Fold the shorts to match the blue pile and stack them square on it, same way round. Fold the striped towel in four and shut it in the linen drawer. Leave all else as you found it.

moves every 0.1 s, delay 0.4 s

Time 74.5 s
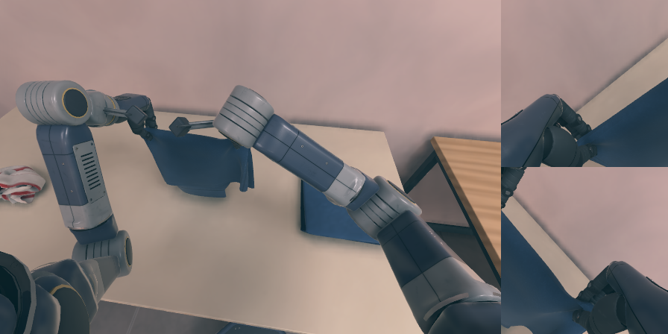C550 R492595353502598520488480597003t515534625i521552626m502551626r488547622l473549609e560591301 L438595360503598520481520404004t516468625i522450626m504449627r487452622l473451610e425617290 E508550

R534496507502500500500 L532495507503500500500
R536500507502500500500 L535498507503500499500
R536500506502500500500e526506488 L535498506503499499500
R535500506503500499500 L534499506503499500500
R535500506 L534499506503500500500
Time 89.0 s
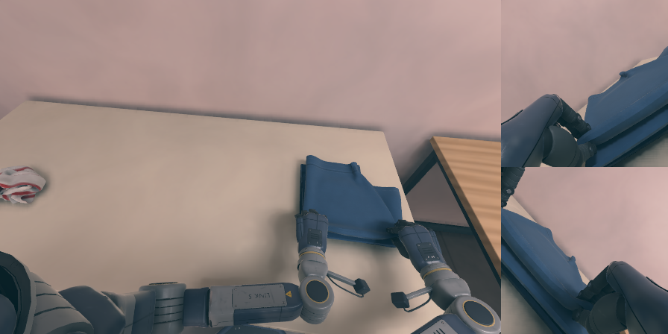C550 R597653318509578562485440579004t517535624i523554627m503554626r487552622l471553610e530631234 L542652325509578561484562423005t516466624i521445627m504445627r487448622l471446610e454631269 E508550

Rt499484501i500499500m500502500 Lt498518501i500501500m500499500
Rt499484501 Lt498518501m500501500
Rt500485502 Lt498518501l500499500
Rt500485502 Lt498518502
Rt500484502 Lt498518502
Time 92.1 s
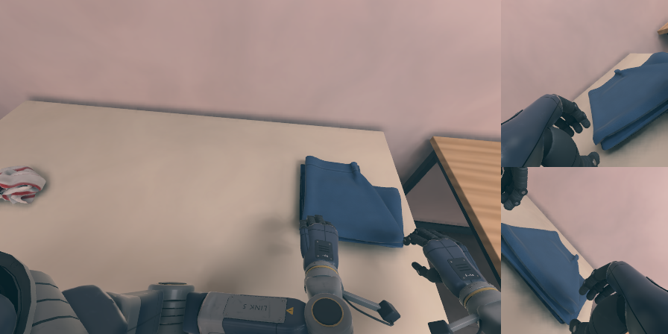C550 R593634297506591541487460591037t515521624i521573625m504572625r488573622l473576610e532632234 L539634305506591541482541411037t515479624i521428625m504427625r488427622l472425609e459630270 E508550

hold
hold
B500504500
B500510500
B500517500
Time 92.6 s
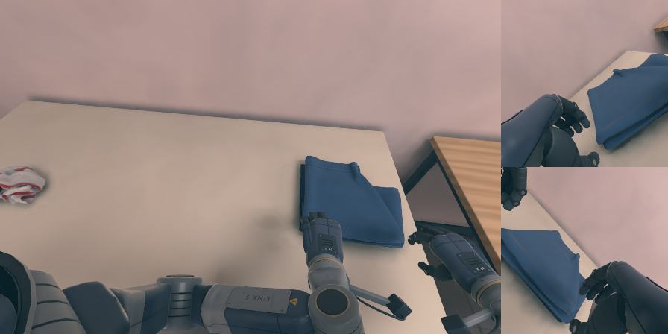C550 R593631296505593537488464592037t515521624i521573625m504572625r488573622l473576610e536633233 L539631304505593537482538409037t515479624i521428625m504427625r488427622l472425609e462629272 E508550

B500523500
B500528500
B500534500
B500539500
B499544500
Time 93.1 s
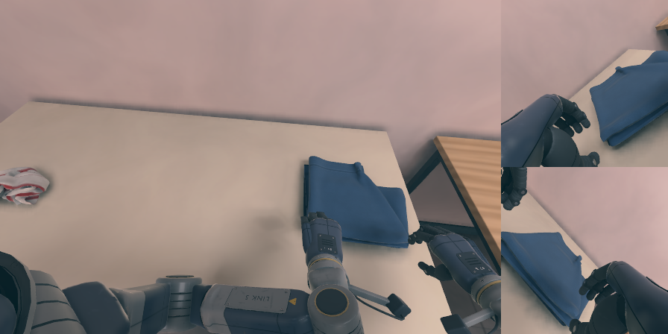C550 R593632296505593537488463592037t515521624i521573625m504572625r488573622l473576610e535633233 L538631304505593537482538409037t515479624i521428625m504427625r488427622l472425609e460629271 E508550

B499549500
B500554500
B500557500
B500561500
B500564499
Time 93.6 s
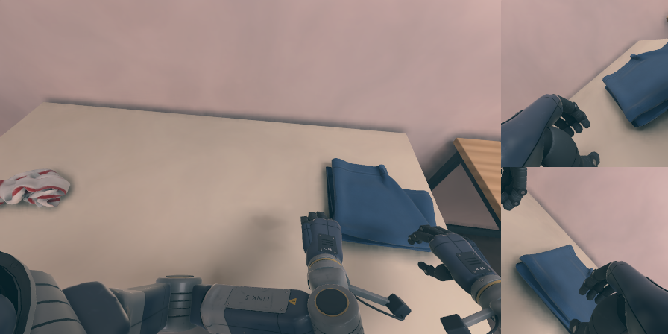C550 R593632296505593537488463592037t515521624i521573625m504572625r488573622l473576610e535633233 L538631304505593537482538409037t515479624i521428625m504427625r488427622l472425609e461629271 E508550

B500567499
B499569500
B499571500
B500571500
B500572500
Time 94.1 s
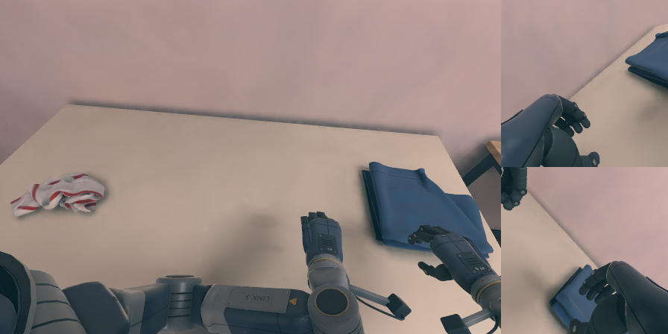C550 R593632296505593537488463592037t515521624i521573625m504572625r488573622l473576610e536633233 L538631304505593537482538409037t515479624i521428625m504427625r488427622l472425609e461629271 E508550

B500572500
B500572500
B499571500
B499569500
B500567499
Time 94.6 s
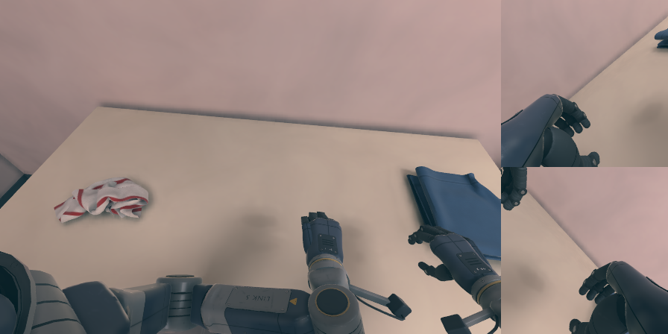C550 R593632296505593537488463592037t515521624i521573625m504572625r488573622l473576610e536633233 L539631304505593537482538409037t515479624i521428625m504427625r488427622l472425609e462629271 E508550

B500564499
B500561500
B500558500
B500555500
B499550500
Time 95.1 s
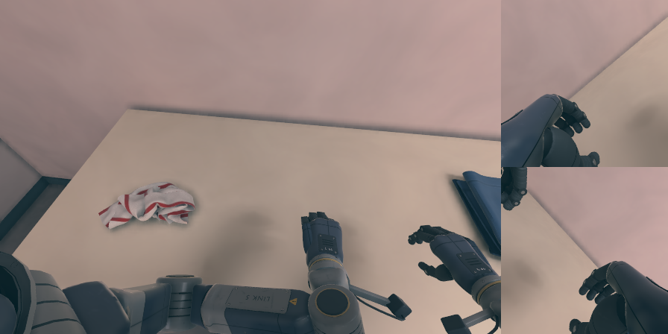C550 R594631296505593537488463592037t515521624i521573625m504572625r488573622l473576610e536633233 L539631304505593537482538409037t515479624i521428625m504427625r488427622l472425609e462629272 E508550

B499545500
B500540500
B500534500
B500528500
B500523500
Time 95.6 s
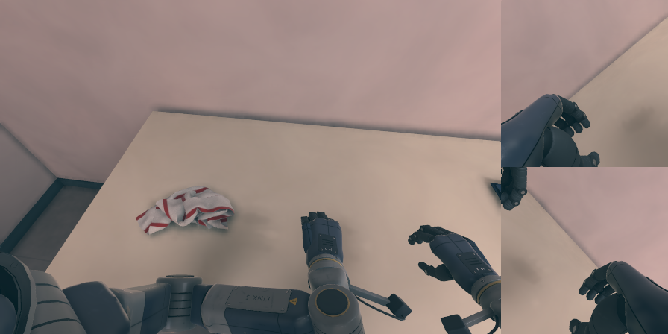C550 R594631296505593537488464592037t515521624i521573625m504572625r488573622l473576610e537633233 L539631304505593537482538409037t515479624i521428625m504427625r488427622l472425609e462629271 E508550

B500518500
B500511500
B500505500
hold
hold
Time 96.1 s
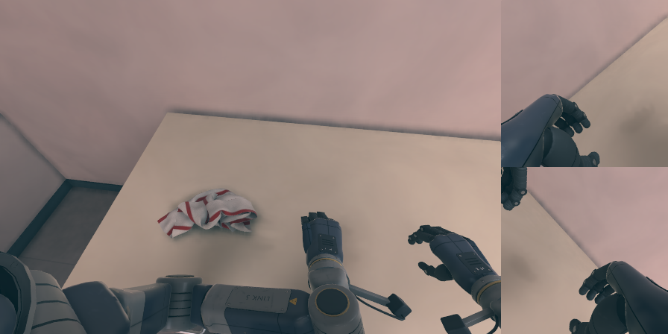C550 R594631296505593537488464592037t515521624i521573625m504572625r488573622l473576610e536633233 L539631304505593537482538409037t515479624i521428625m504427625r488427622l472425609e462629271 E508550

R500500499
hold
hold
E502505
E508520
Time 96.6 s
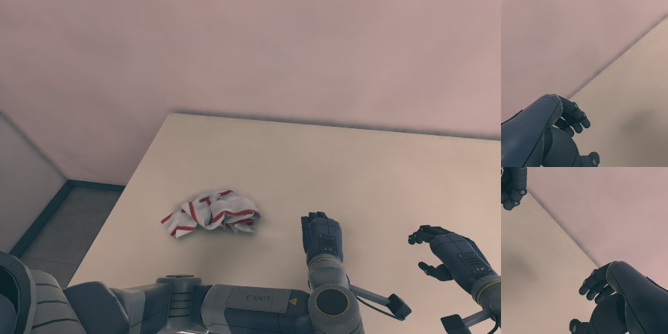C550 R593632296505593537488463592037t515521624i521573625m504572625r488573622l473576610e536633233 L538631304505593537482538409037t515479624i521428625m504427625r488427622l472425609e461629272 E508550

E515537
E517542
E513531
hold
hold
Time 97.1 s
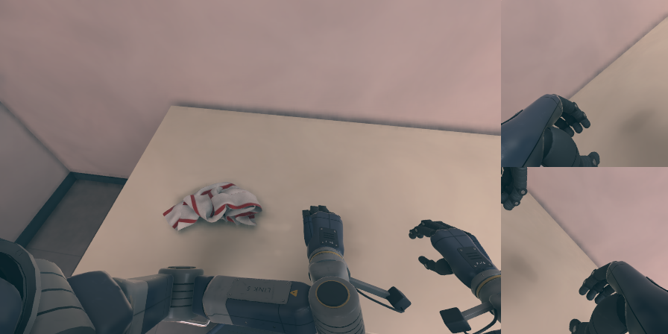C554 R595630294506593537490463593037t515521624i521573625m504572625r488573622l473576610e536631233 L541630304506593537479538410037t515479624i521428625m504427625r488427622l472425609e463628273 E509554

hold
hold
hold
hold
L481499505498505501500t500506500i500494500m500494500r500494500l500494500
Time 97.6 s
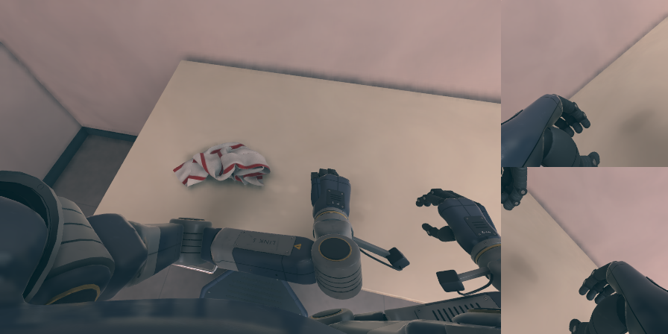C560 R598628292508593537494463593037t515521624i521573625m504572625r488573622l473576610e536629233 L544628304508593537475538411037t515479624i521428625m504427625r488427622l472425609e465626277 E512560

L463499512496510502500t500507500i500492500m500492500r500492500l500493500
L456498514496512502500l500493500
L456497513496512502500t500503500
L457497513496512502500
L458498514497512502500
L458498515497512502500
L458498514497512503500
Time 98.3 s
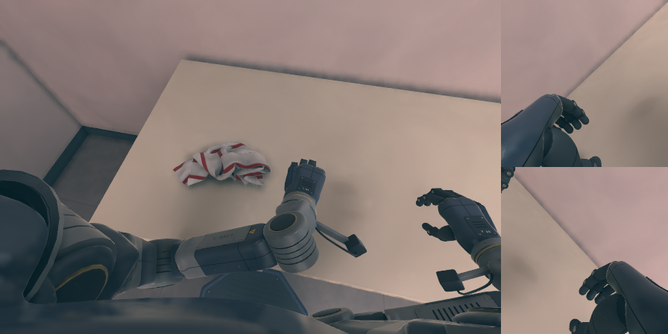C560 R598628292508593537494463593037t515521624i521573625m504572625r488573622l473576610e536629233 L527627309510595529459531414051t515486624i521420625m504419625r487419622l472417609e447631259 E512560

L458498514497512503500
L458498514496512503500
L458498514496512502500
L459498513496513502500
L459497513496513502500
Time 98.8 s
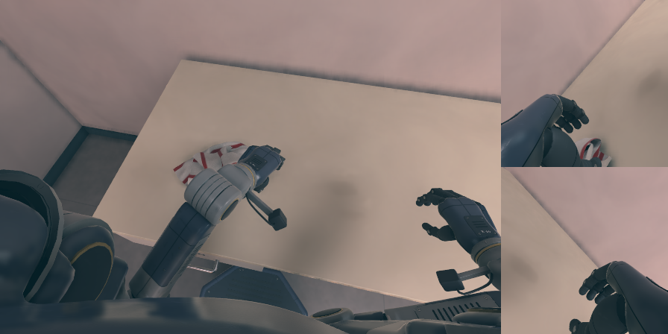C560 R598628292508593537494463593037t515521624i521573625m504572625r488573622l473576610e536629233 L504626317512597520440523423051t515486624i521420625m504419625r487419622l472417609e444629239 E512560

L460498513496513503500
L464502511497513503500
L468505510498513503500
L470507509499513503500
L470507509499514503500
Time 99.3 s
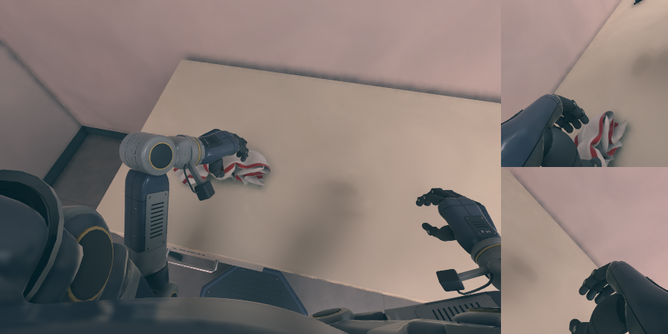C560 R598628292508593537494463593037t515521624i521573625m504572625r488573622l473576610e536629233 L481625324511599509423515438051t515486624i521420625m504419625r487419622l472417609e449631251 E512560

L470507509499514503500
L471507510499513503500
L473506509499513503500e480495520
L474506509499512503500e467494514
L472507508499512503500e461492511
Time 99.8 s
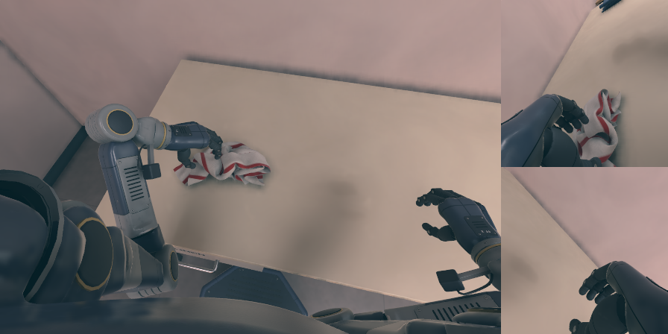C560 R598628292508593537494463593037t515521624i521573625m504572625r488573622l473576610e536629233 L464629330508600504409509460051t515486624i521420625m504419625r487419622l472417609e446630265 E512560

L470507508499513503500e461489510
L470507509499513503500e462486510
L470507509499513503500e465485510
L478513507500510502500e475489504
L489520503500506501500e486496496
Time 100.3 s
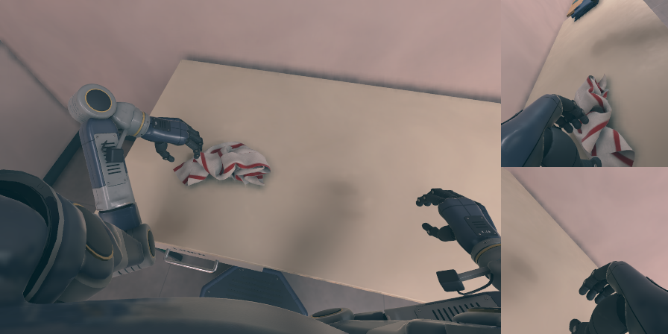C560 R598628292508593537494463593037t515521624i521573625m504572625r488573622l473576610e536629233 L448633335503600501401503483051t515486624i521420625m504419625r487419622l472417609e430626273 E512560

L496525501500504501500e492499492
L497525501501503500500e493499492
L496525501501502500500e496500494
L496525501500502500500
L498520501500502500500
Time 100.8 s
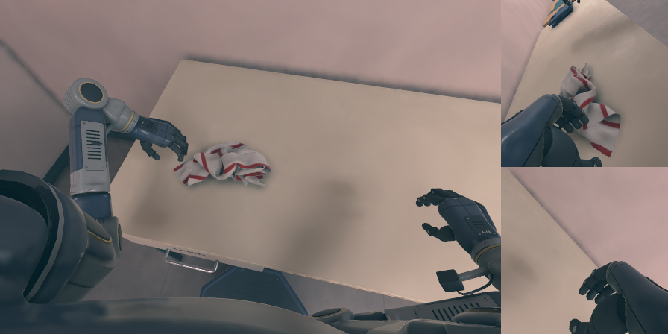C560 R598628292508593537494463593037t515521624i521573625m504572625r488573622l473576610e536629233 L438642338500600499400500500052t515486624i521420625m504419625r487419622l472417609e418621274 E512560

L500512500
L500507499
L500506499
L500506499
L501506499
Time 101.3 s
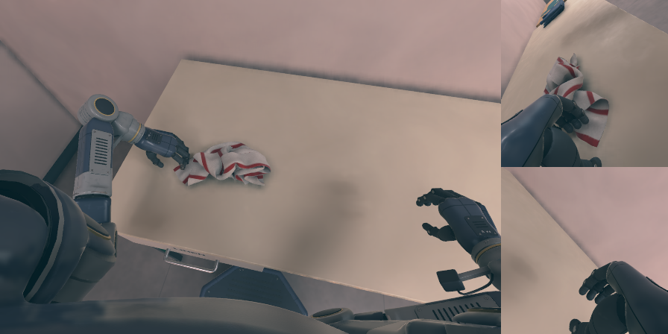C560 R598628292508593537494464593037t515521624i521573625m504572625r488573622l473576610e537629233 L437654339500600500400500504052t515486624i521420625m504419625r487419622l472417609e417622271 E512560

L500507499
L500507499
L500504499
hold
hold
